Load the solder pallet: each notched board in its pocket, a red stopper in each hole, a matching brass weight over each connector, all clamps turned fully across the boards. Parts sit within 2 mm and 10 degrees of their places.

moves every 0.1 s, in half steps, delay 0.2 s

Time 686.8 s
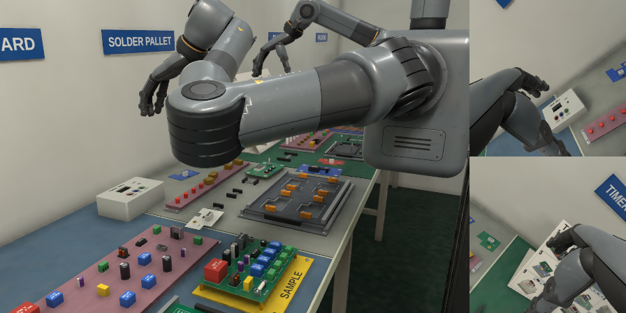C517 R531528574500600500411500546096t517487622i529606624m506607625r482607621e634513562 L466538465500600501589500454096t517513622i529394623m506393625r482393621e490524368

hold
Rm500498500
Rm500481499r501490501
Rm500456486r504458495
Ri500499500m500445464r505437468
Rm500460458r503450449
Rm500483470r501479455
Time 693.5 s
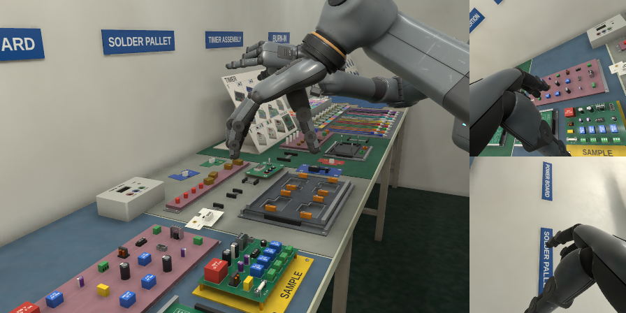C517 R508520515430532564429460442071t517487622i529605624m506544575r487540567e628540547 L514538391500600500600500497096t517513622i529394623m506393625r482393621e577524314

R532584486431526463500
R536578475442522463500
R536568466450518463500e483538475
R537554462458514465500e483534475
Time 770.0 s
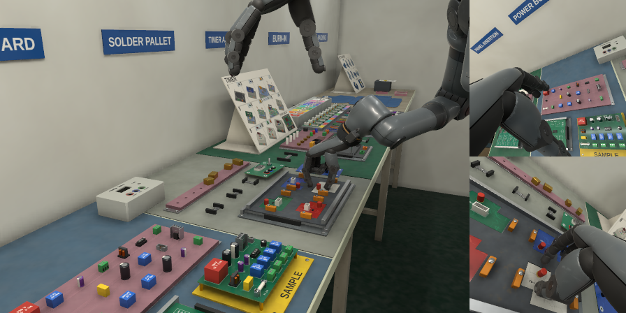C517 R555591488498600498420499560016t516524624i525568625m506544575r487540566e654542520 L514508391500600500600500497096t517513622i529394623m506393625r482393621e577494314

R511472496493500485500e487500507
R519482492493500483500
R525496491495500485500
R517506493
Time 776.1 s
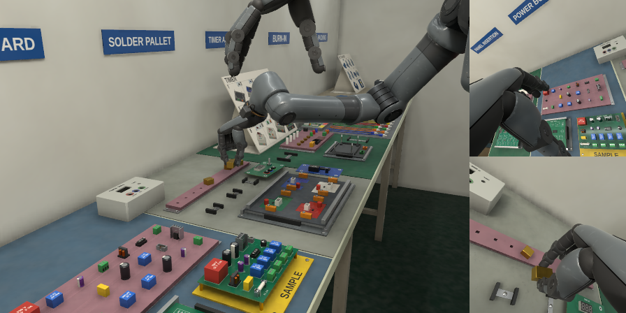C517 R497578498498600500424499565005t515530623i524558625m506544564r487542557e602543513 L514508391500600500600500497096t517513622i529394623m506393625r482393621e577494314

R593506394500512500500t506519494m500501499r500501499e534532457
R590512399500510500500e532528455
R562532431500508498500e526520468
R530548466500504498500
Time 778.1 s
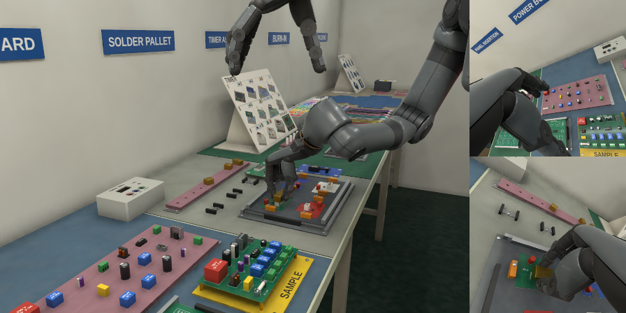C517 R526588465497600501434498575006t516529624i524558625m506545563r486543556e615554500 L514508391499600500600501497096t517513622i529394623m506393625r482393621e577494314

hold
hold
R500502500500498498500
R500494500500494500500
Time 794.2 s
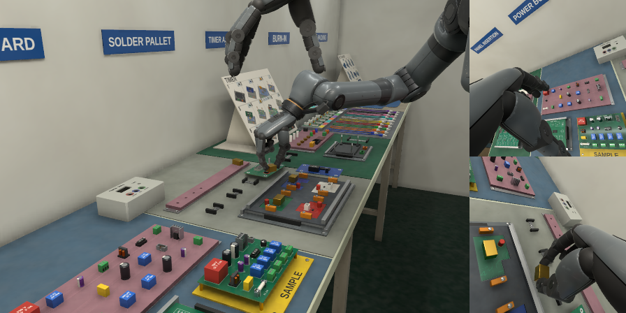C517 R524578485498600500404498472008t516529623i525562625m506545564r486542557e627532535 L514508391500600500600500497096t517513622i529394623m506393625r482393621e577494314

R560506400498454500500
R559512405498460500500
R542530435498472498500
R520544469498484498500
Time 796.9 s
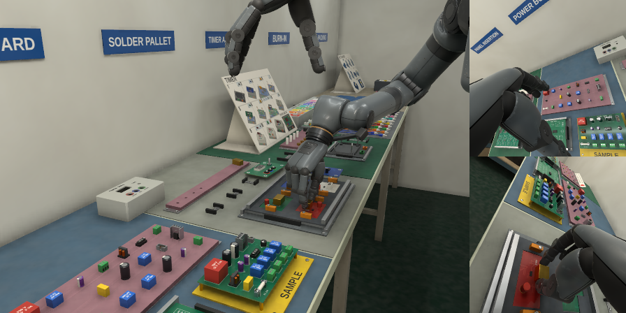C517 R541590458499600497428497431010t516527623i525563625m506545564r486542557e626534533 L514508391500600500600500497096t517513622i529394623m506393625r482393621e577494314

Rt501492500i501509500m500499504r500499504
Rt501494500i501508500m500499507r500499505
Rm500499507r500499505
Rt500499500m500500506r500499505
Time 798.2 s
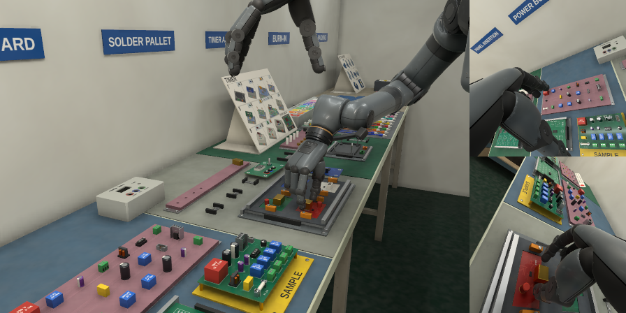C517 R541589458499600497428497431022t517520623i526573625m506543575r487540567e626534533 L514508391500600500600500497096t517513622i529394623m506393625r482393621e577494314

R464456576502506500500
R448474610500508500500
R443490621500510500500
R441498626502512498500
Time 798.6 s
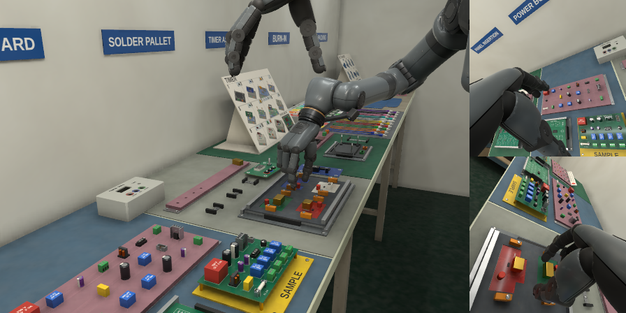C517 R535579469498600498426498433022t517520623i526573625m506543575r487540567e625527539 L514508391500600501600500497096t517513622i529394623m506393625r482393621e577494314

R441498626502512500500
R443498623502514500500
R443500623502514500500
R443500623502512500500
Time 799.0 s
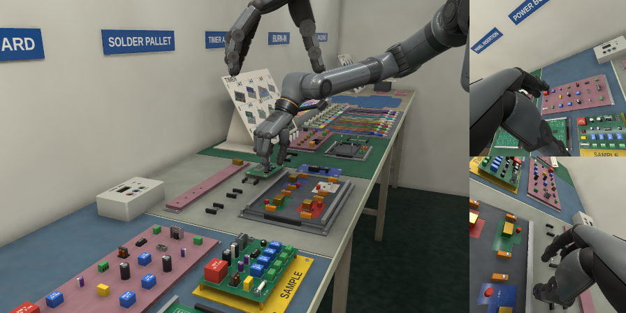C517 R523579497499600499420498440022t517520623i526573625m506543575r487540567e624516545 L514508391500600500600500497096t517513622i529394623m506393625r482393621e577494314

R441500626502512500500
R441500624502512500500
R441502624502510500500
R452514599502508500500
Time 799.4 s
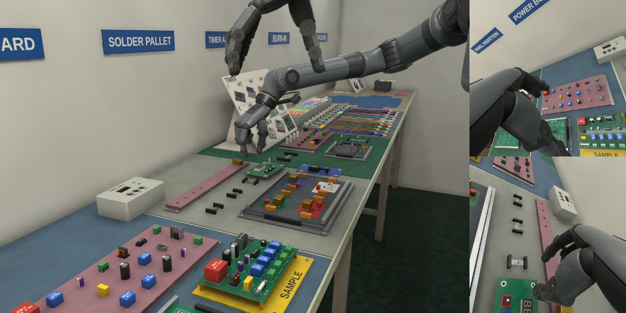C517 R510579525500600500415499448022t517520623i526573625m506543575r487540567e618513545 L514508391499600500600501497096t517513622i529394623m506393625r482393621e577494314

R473536558
R489538527502502500500
R498520509
R502504502
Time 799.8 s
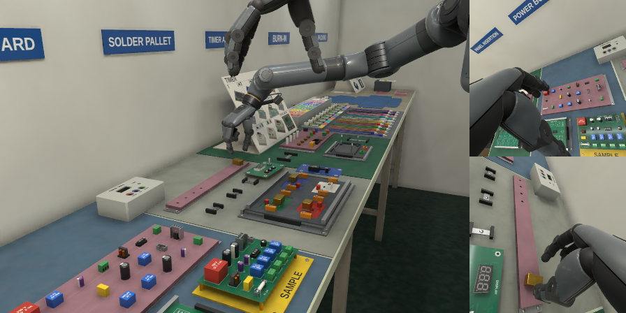C517 R502584543500600499412500452022t517520623i526573625m506543575r487540567e607516541 L513508391500600500600500497096t517513622i529394623m506393625r482393621e577494314

hold
R502500500500502500500
hold
hold
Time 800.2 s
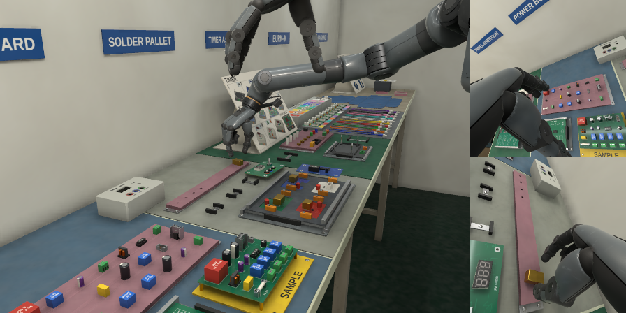C517 R502585544500600500412500452022t517520623i526573625m506543575r487540567e606517540 L514508391500600500600500497096t517513622i529394623m506393625r482393621e577494314

R498516502t500505500i500495500
R498532502
R498532500i500494500
R498522500t500504500i500494500
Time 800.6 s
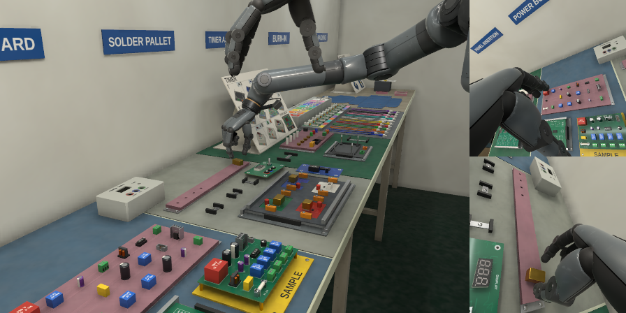C517 R502587544500600500412500453018t517522623i526570625m506543575r487540567e606517540 L514508391500600500600500497096t517513622i529394623m506393625r482393621e577494314

Ri500494500
R502502500t500504500i500494500
Rt500504500i500494500
Rt500504500i500494500
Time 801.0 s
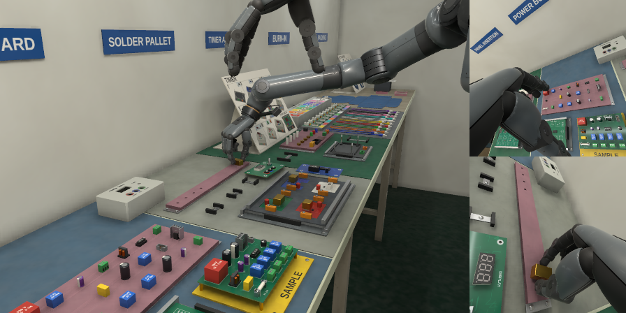C517 R501592544500600500412500453011t517526623i525564625m506543575r487540567e604520538 L513508391500600500600500497096t517513622i529394623m506393625r482393621e577494314

Rt500501500i500497499
Rt501507498i500492497m500500499r500500499
Rt502514496i499486494m500500497r500500497
Rt502519494i499483492
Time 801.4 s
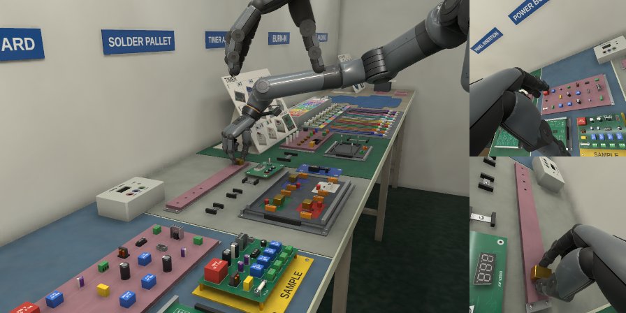C517 R502591544500600500412500453007t517528624i525560625m506543575r487540567e604520538 L514508391500600500600500497096t517513622i529394623m506393625r482393621e577494314

R500498500m500500497r500500497
R500494500i498483493m500500497r500500497
R500486500m500500497r500500497
R502466500500504500500t505518495m500500497r500500497
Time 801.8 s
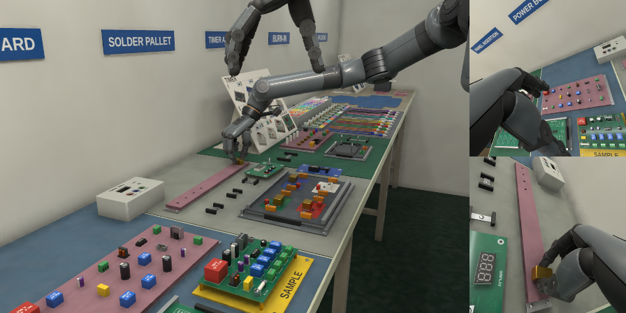C517 R502591544500600500412500453004t515530623i525558624m506543571r487540563e605520538 L514508391500600500600500497096t517513622i529394623m506393625r482393621e577494314

R507448495500508500500
R534444475500520500500m500500497r500501497
R562452451500534500500
R577472434498542500500m500500497r500501498
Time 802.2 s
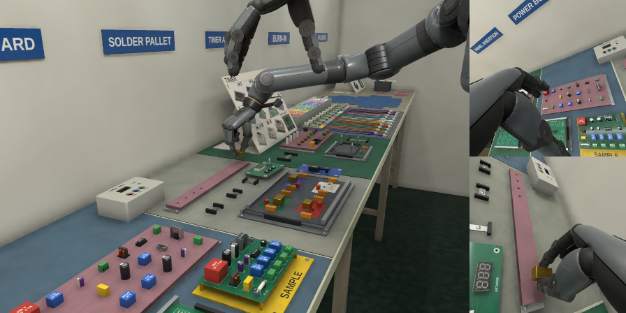C517 R503583543500600500409500457004t515530623i525559625m506544567r487540560e608517540 L513508391500600500600500497096t517513622i529394623m506393625r482393621e577494314

R581490427498546500500e591492515
R579500427498548500500e585524495
R574502432498550500500t505517495m500501499r500501499
R573502437498552500500
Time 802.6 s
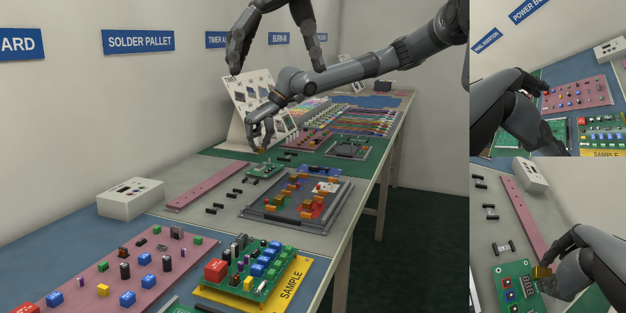C517 R517578531500600501401500484004t515530623i525559625m506544564r487541557e628511547 L514508391500600500600500497096t517513622i529394623m506393625r482393621e577494314

R575502436500554502500
R575502438500554500500
R575500436500552500500
R577502434500550500500
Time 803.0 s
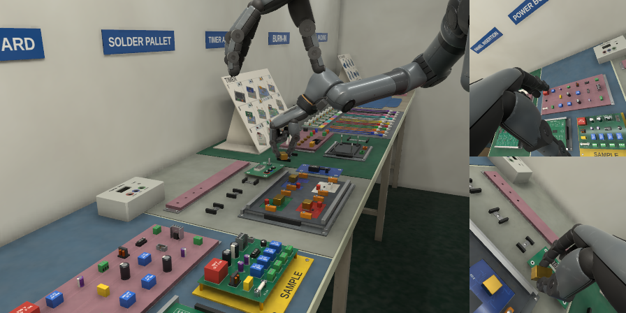C517 R536578514498600500404498528005t516530623i525559625m506545563r486542556e644522541 L514508391500600500600500497096t517513622i529394623m506393625r482393621e577494314

R579504433500550500500
R582510431500546498500e524546448
R578516432500540498500e521540451
R554534453500528498500e517530460
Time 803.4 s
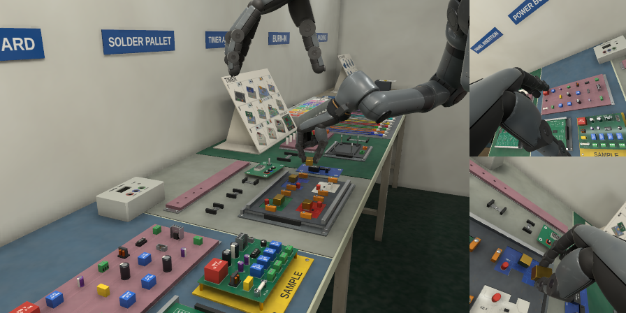C517 R553578500497600501421497561005t516530623i525559625m506545563r486542556e652534530 L514508391500600500600500497096t517513622i529394623m506393625r482393621e577494314

R526546477500516498500
R509534492
R502514498
R500504500500500498500t505518495
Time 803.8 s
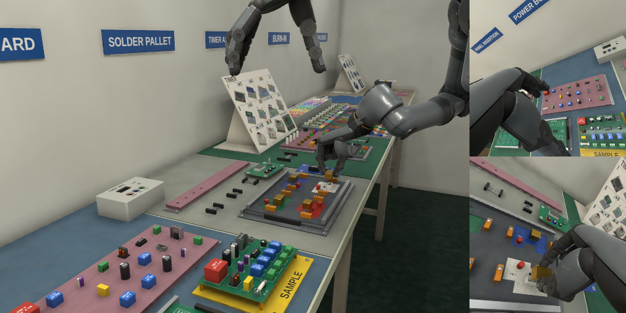C517 R562585491497600501434497575005t516530623i525559625m506545563r486542556e656540521 L514508391500600500600500497096t517513622i529394623m506393625r482393621e577494314

hold
R502500500
R503506495500502498500
R503510493500504498500
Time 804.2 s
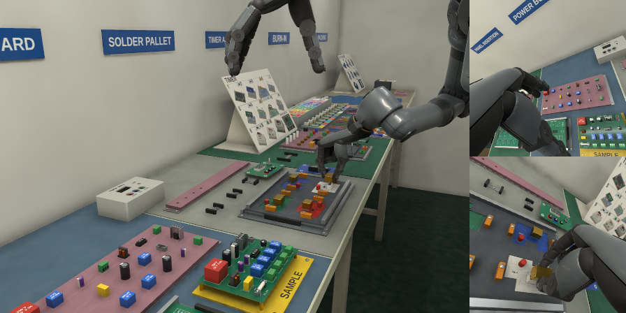C517 R562585491497600501434498575005t516530623i525559625m506545563r486542556e656541521 L514508391500600500600500497096t517513622i529394623m506393625r482393621e577494314

R501510496
R502508500
R500508502
R498508502
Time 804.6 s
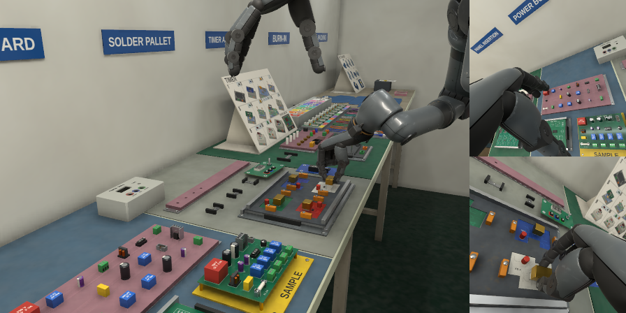C517 R563587490498600501435498576005t516530623i525559625m506545563r486542556e656542520 L514508391500600500600500497096t517513622i529394623m506393625r482393621e577494314

R498506500
R500506500
R500508500
R500510500
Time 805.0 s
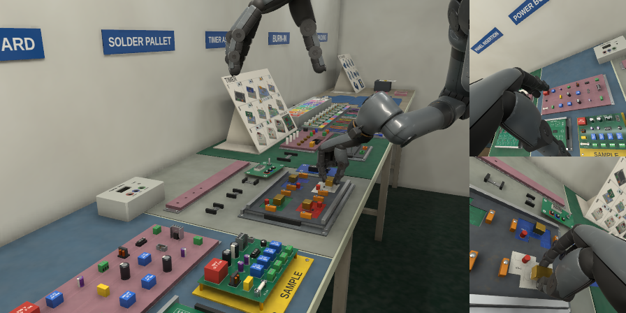C517 R563588490498600501435498576005t516530623i525559625m506545563r486542556e656542519 L514508391499600500600501497096t517513622i529394623m506393625r482393621e577494314

hold
hold
R500502500500498498500
R500496500500496500500t506518494
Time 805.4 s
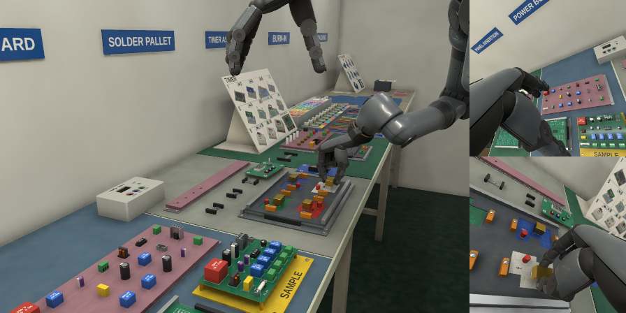C517 R563589490498600501435498576005t516530623i525558625m506545563r486542556e656542519 L514508391499600500600501497096t517513622i529394623m506393625r482393621e577494314

hold
hold
R498502502
R496504503
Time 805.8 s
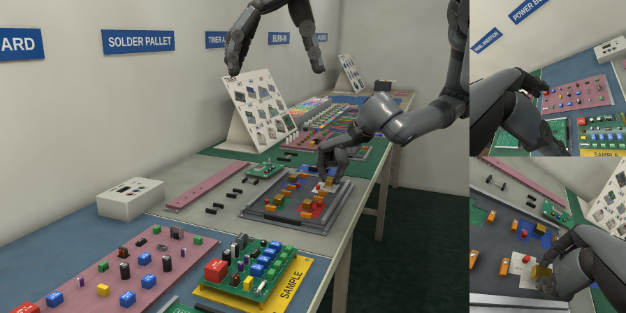C517 R563588490498600501434498575005t518530623i525559625m506545563r486542556e657541520 L513508391500600500600500497096t517513622i529394623m506393625r482393621e577494314

R498506500
R500508500
R500508500
hold
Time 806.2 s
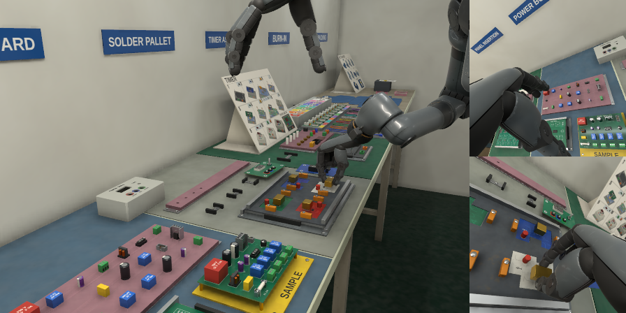C517 R562589490498600501434498575005t518530623i525559625m506545563r486542556e657542520 L514508391500600500600501497096t517513622i529394623m506393625r482393621e577494314

hold
Rt503514496i499487495
Rt501505499i500495499
Rt500499500i500501500
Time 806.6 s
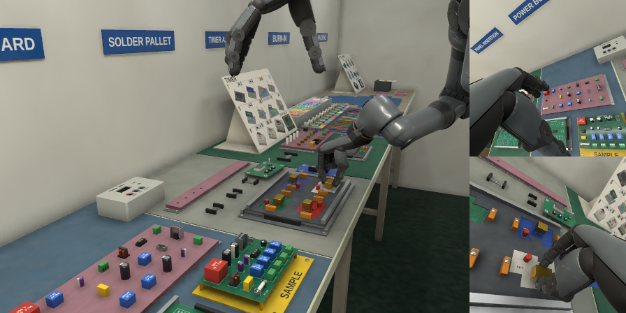C517 R562590490498600501434498575005t518530623i525559625m506545563r486542556e657542520 L514508391500600500600500497096t517513622i529394623m506393625r482393621e577494314

Rt500499500i500501500
Rt500498500i500501500
Rt500498500i500502500
Rt501495500i501507500m500500502r500499502
Rt500493500i501509500m500500506r500499505
Rt500496500r500499505
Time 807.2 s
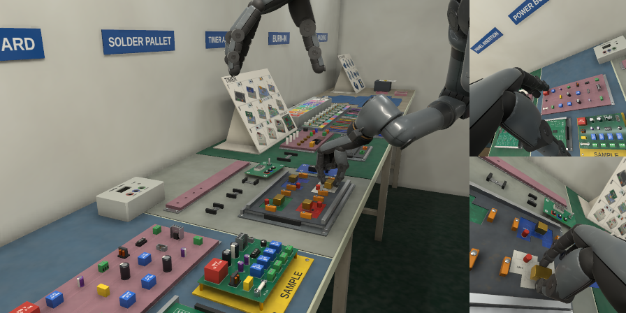C517 R562590490498600501434498575009t517527624i525561625m506545563r486542556e657542520 L514508391500600500600500497096t517513622i529394623m506393625r482393621e577494314

Rt499499500m500500506r500499506
Rm500500505r500499505
Rm500499505r500499504
hold
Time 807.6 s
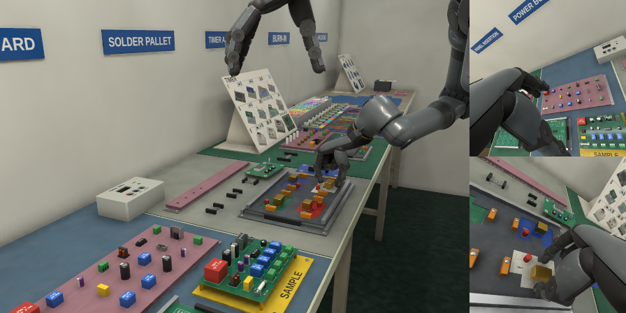C517 R562590490498600501434498575019t517522624i526570625m506544570r487541562e657542520 L514508391500600500600500497096t517513622i529394623m506393625r482393621e577494314

Rr500500501
hold
R500498500
R500492502
R503474504500496498500
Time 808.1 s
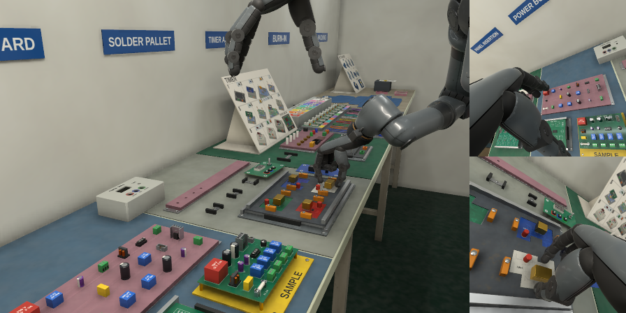C517 R562590490498600501434498575018t517522624i526570625m506543575r487540566e657542520 L514508391500600500600500497096t517513622i529394623m506393625r482393621e577494314

R509460513502490498500e505478524
R524470540505476495500e529440553
R539490564506462491500
R538502558506464491500
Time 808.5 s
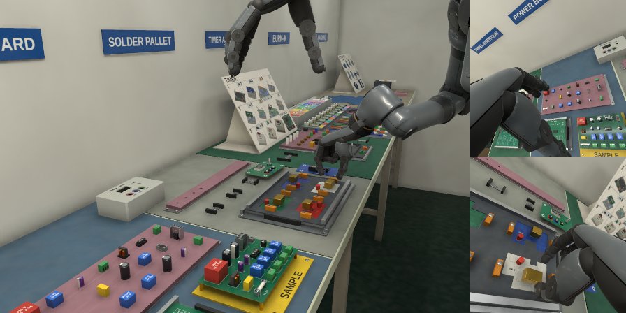C517 R563585492499600501431498572018t517522624i526570625m506543575r487540566e657539522 L514508391500600500600500497096t517513622i529394623m506393625r482393621e577494314

R526504540505476495500
R512504520
R503502505500498500500
R500500500
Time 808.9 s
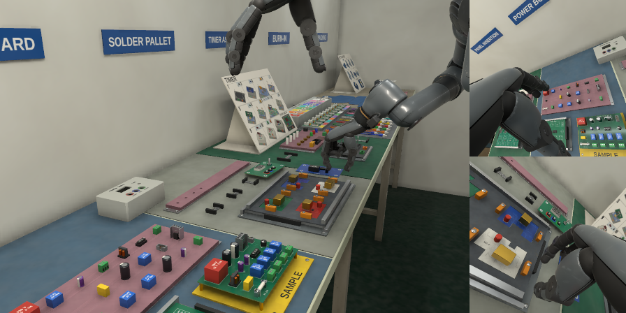C517 R571584504504600506415500553018t517522624i526570625m506543575r487540566e667521533 L514508392500600500600501497096t517513622i529394623m506393625r482393621e577494314

hold
Rt508508500i499494499m500493498r500495499
Rt517521497i499488498
Rt516532489i499488498r500495500
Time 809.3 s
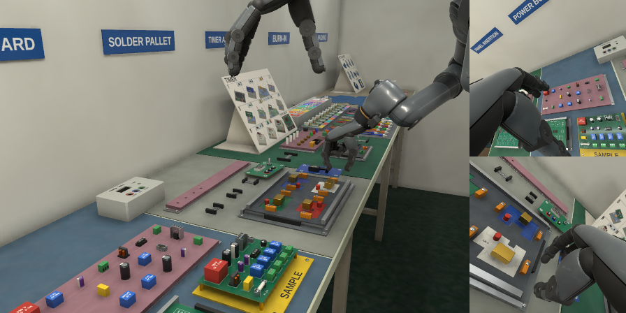C517 R571584504504600506415500553018t517522624i526570625m506543575r487540566e668520534 L514508391500600500600500497096t517513622i529394623m506393625r482393621e577494314

Rt513534482i499489498r500497502
Rt508531477i499489497
Rt505526476
Rt502521479
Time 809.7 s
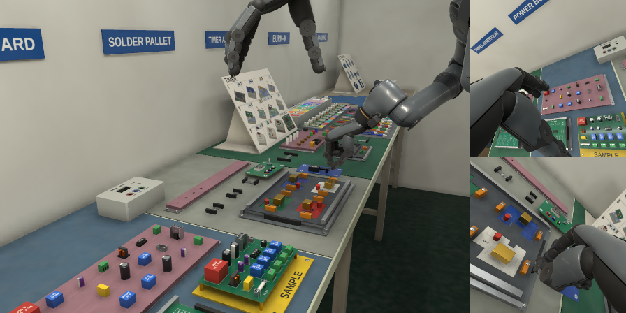C517 R571584504504600506415500553000t535552615i524558623m506536573r487534567e668520534 L514508391500600500600500497096t517513622i529394623m506393625r482393621e577494314

Rt502514486i500496499
hold
Rt500504494
hold
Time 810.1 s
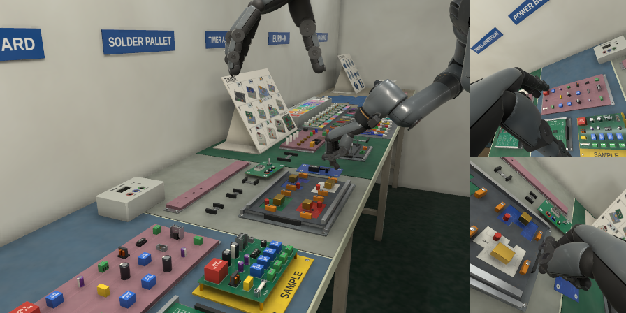C517 R571584504504600506415500553000t543580590i524549621m506536573r488533568e668520534 L514508391500600500600500497096t517513622i529394623m506393625r482393621e577494314

hold
R502522500
R502540500t500500499
R500534500
R500520500
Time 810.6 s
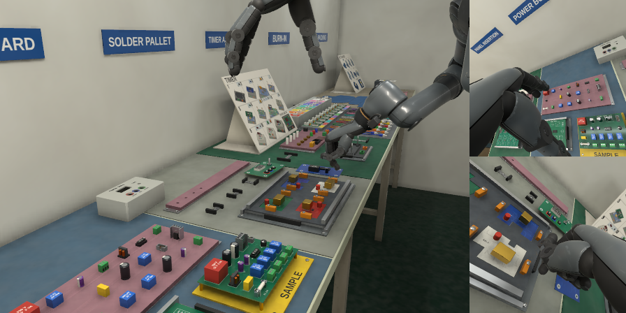C517 R571586504504600506415500553000t543582586i524548621m506536573r488533568e668521533 L514508391500600500600500497096t517513622i529394623m506393625r482393621e577494314

R496508491e490508500
R492502481
R492500479
R492500479
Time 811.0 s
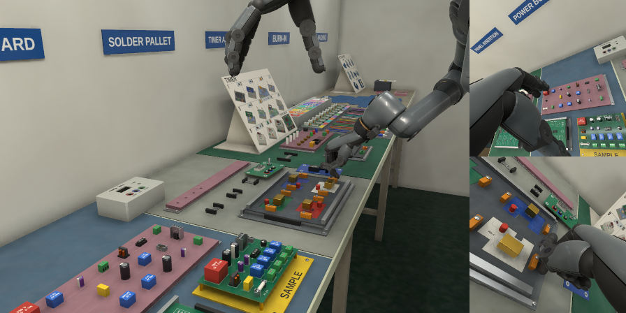C517 R571591504504600506415500553000t543582586i524548621m506536573r488533568e667523532 L514508391500600500600500497096t517513622i529394623m506393625r482393621e577494314

R487500478i500501500
R484500483i500503500
R482502489i501507501
R483502495i501511504
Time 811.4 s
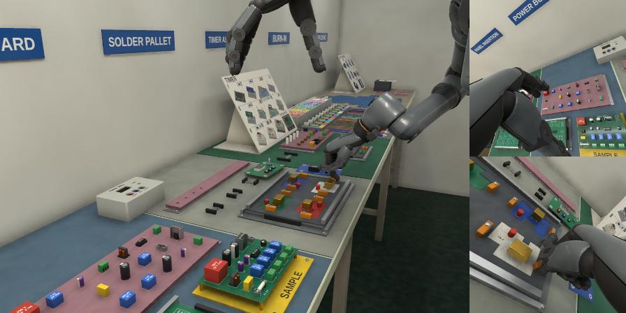C517 R570591500504600506415500553000t543582586i523546620m506536573r488533568e664527531 L514508392499600500600501497096t517513622i529394623m506393625r482393621e577494314

R490502502i501515506
Ri501513506
R508502498
R515498493i501511505
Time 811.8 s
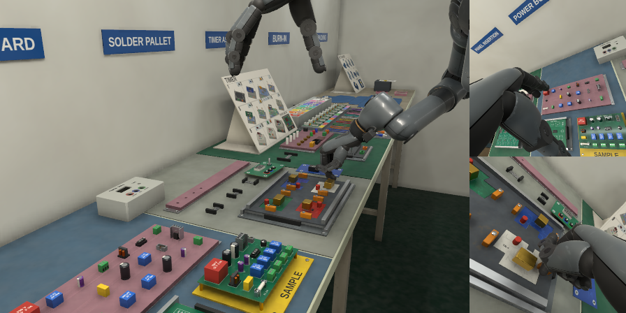C517 R567591498503600506415500553000t543582585i523545618m506536573r488533568e662529530 L514508391499600500600501497096t517513622i529394623m506393625r482393621e577494314

R510484490i501509504
R497470484i500503502
R475472454i500496499e456538486
R456484421i500494498e426570466
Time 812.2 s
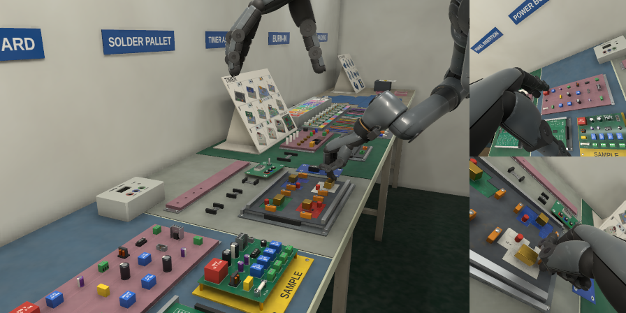C517 R569589497503600506415500553000t543582585i524555623m506536573r488533568e664529530 L514508391500600500600500497096t517513622i529394623m506393625r482393621e578494314

R445498407i500494498e412580448
R447508409e417570441
R466518440
R487524476
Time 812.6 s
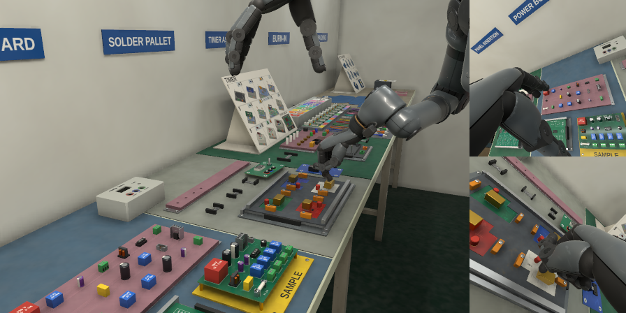C517 R560586482503600506415500553000t543582586i524550621m506536573r488533568e650541523 L514508391500600500600500497096t517513622i529394623m506393625r482393621e577494314

R499524496
R503518504
R506510511
R511502516
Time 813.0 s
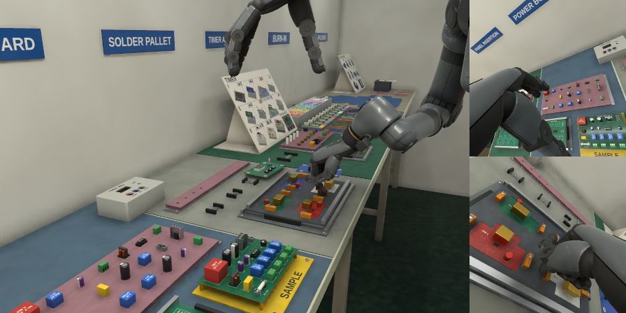C517 R556590474504600506415500553000t543582586i524548621m506536573r488533568e643547517 L514508391500600500600500497096t517513622i529394623m506393625r482393621e577494314

R514500520
R513500522i500499499
R509500527
R505502526i500501499
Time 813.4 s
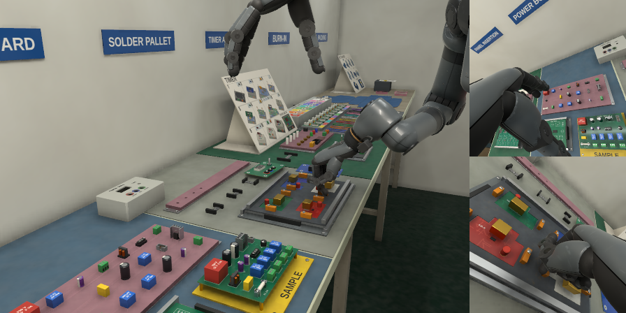C517 R557591476503600505415500553000t543582586i524549621m506536573r488533568e646545519 L513508391500600501600500497096t517513622i529394623m506393625r482393621e578494314

R498502523i501505501
R493502516i501509504
R492502510i501511505
R497504505i501511506
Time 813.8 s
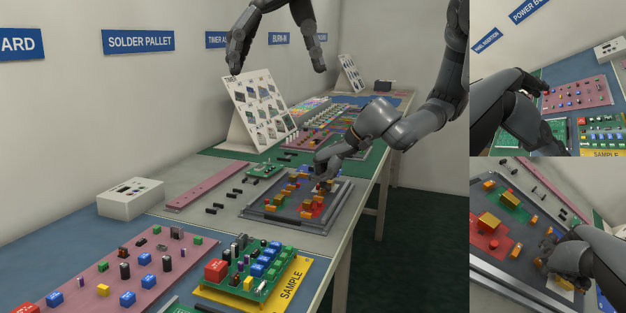C517 R559591480503600505415500553000t543582586i523544617m506536573r488533568e648543521 L514508391499600500600501497096t517513622i529394623m506393625r482393621e577494314

R508502498i501512506
R515500491i501512506e504498501
R504502477i501512505e490508492
R487504466
